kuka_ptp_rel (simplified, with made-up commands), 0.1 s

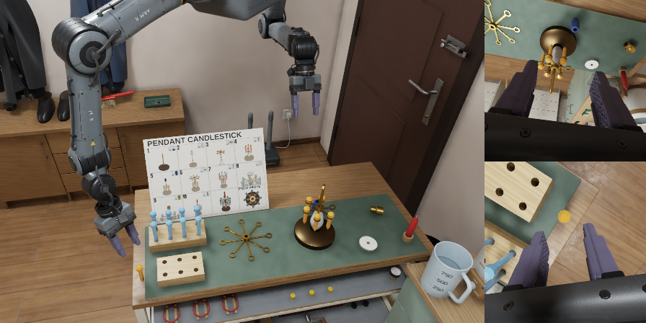R joints -54 67 -37 74 22 6 -98, -12 -611 154, 31 -4 -95, -14 -99 0, 41. L joints -18 19 -42 129 -11 -79 8, 254 6 354, 27 -31 -91, 75 66 0, 60. Torso joints 771. Base. Camera 592 -1057 1016, -37 69 -63, 87 49 2

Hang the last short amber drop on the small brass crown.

R: PTP_REL {A1 2.41, A2 -1.86, A3 0.25, A4 -1.79, A5 -2.30, A6 -0.54, A7 1.19}
L: PTP_REL {A1 0.07, A2 0.01, A3 -0.09, A4 -0.03, A5 0.03, A6 0.00, A7 0.05}
